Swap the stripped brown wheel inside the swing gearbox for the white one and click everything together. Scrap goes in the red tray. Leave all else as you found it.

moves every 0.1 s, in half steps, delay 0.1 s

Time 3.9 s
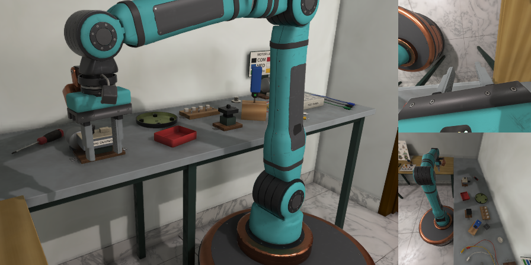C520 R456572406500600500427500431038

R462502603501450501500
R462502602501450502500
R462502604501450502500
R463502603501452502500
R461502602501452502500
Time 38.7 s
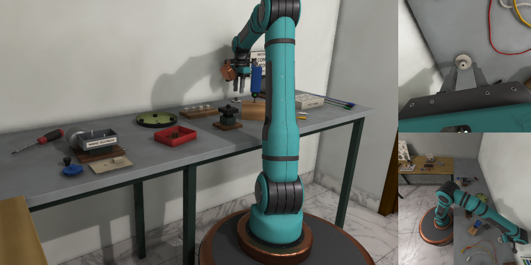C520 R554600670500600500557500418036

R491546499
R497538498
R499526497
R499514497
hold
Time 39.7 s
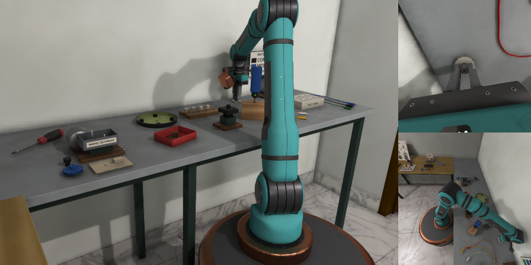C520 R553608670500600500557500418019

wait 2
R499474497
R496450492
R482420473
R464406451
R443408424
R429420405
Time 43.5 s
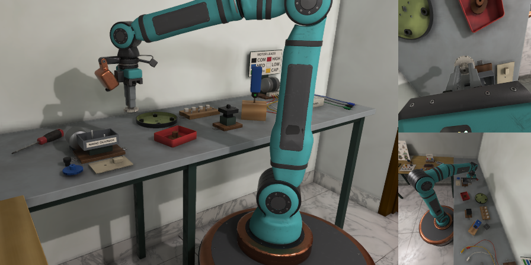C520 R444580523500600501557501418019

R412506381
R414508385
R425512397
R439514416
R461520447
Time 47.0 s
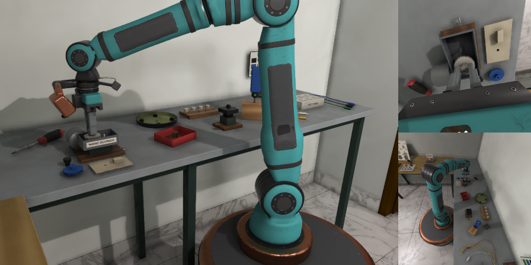C520 R422593493500600500557500418019

R503510499
R503512499
R503510499
R503512499
R502510501
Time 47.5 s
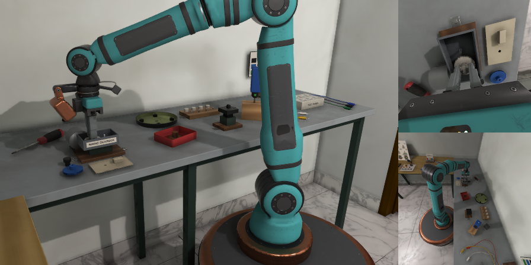C520 R422596493500600500557500418019

R502512501
R500510500
R501512498
R503512499
R503498499
hold
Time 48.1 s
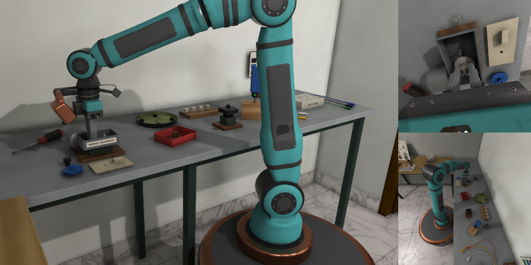C520 R422598493500600500557500418019

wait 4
R503498499500500500511
hold
hold
hold
R503486499
R503464499
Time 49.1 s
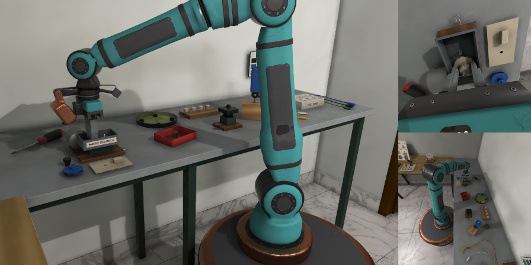C520 R422598493500600500557500418030

R502444497
R500430490
R496438471
R491456436
R486476400
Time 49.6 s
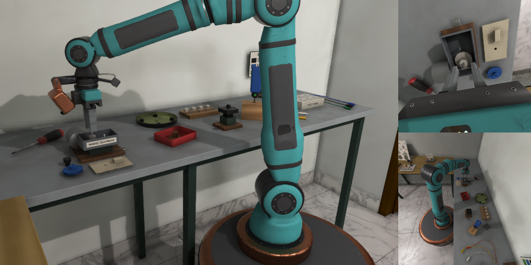C520 R421588491500600500557500418030

R484492375
R483508369
R486532376
R488548402
R494556438
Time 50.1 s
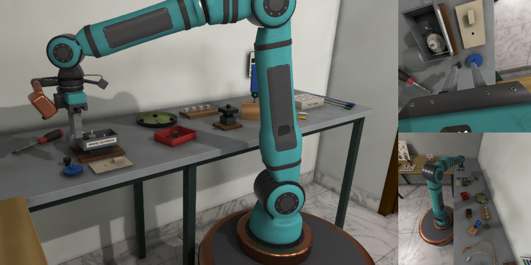C520 R418588469500600501557501418030

R498548472
R501534491
R502520497
hold
R503502499
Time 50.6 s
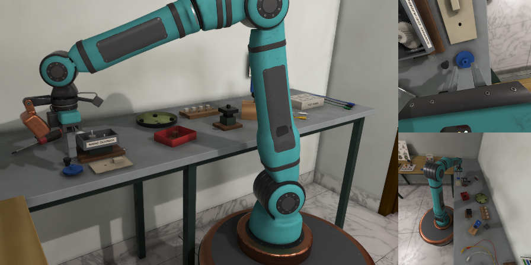C520 R417597461500600500557500418030

hold
hold
R503514499
R503530499
R504544501
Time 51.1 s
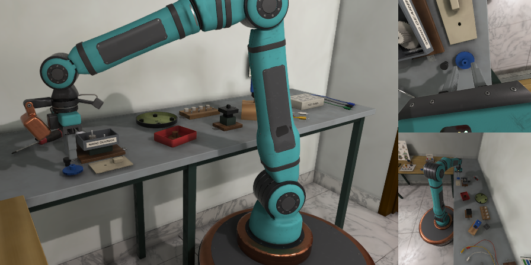C520 R417599461500600500557500418030

R503546499
R504538501
R503526499
R503514499
hold
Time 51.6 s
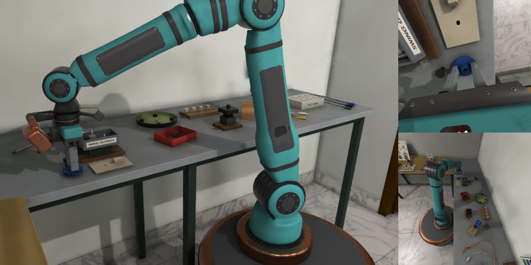C520 R417607461500600500557500418030

hold
R503498499500500500470
hold
hold
hold
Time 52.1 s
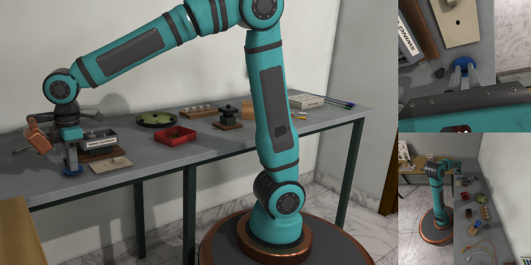C520 R417608461500600500557500418016

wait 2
R503476499
R502452501
R504416508
R511394520
R517386543
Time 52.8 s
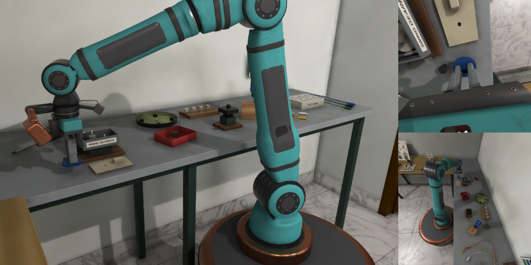C520 R417600461500600500557500418016

R526396569
R532422595
R539450612
R544476623
R546492624
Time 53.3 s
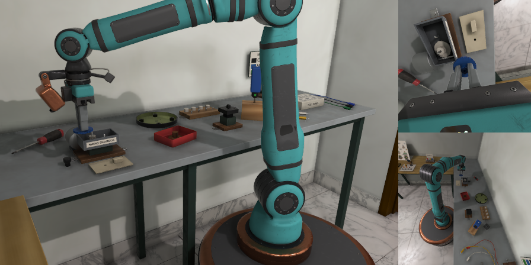C520 R422583478500600499557500418016

R541502613
R533512593
R522528559
R513540531
R506542509
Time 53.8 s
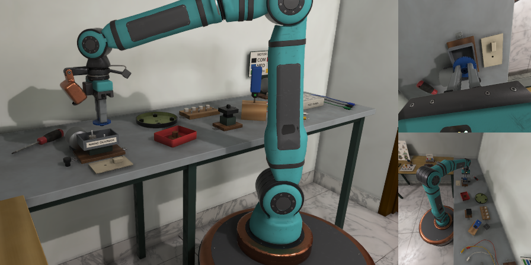C520 R429585498500600500557500418016

R503532502
hold
hold
hold
hold
R503498499
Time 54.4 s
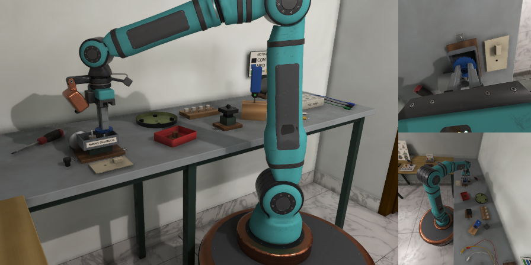C520 R430591498500600500557500418016

R501500498
R501504498
R501508498
R503510499
R503510499
R503510499
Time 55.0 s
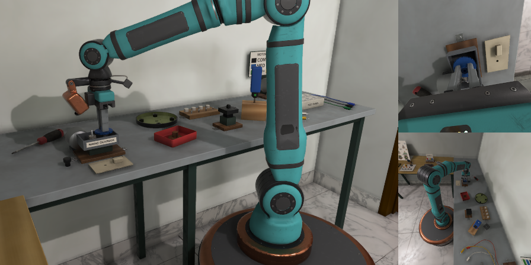C520 R429592498500600500557500418016

R503510499499500502500
R503510499
R503510499
R503512499
R503512499
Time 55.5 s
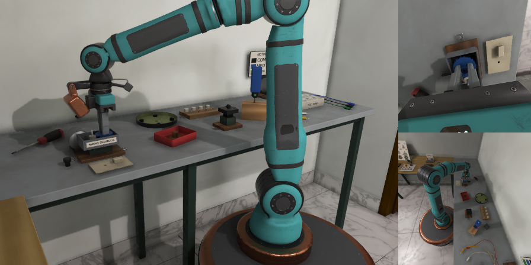C520 R430595498500600500557500418016

R503512499
R501510498
R501510498
R503510499
R503510499
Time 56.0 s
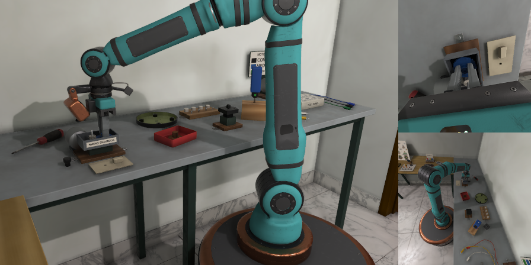C520 R429598498500600500557500418016

R503512499
R503498499
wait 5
R503498499500500500514
hold
hold
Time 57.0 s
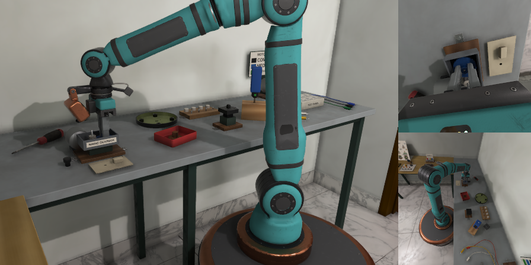C520 R430598498500600500557500418021

hold
R501492498
R503472499
R505452496
R513444485
R525450467
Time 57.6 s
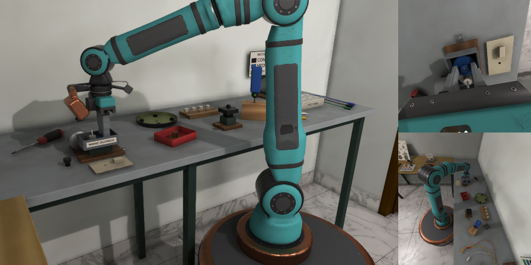C520 R430595498500600500557500418030

R547468435
R566486412
R574512400
R568532408
R546548437
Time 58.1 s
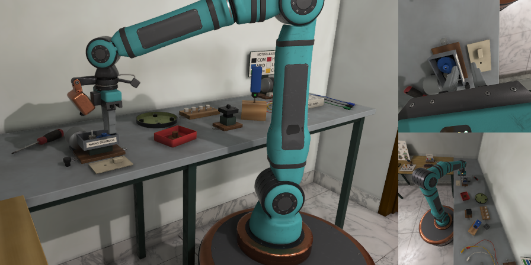C520 R439589485500600500557500418030

R527550465
R511540488
R505526496
hold
R503504499
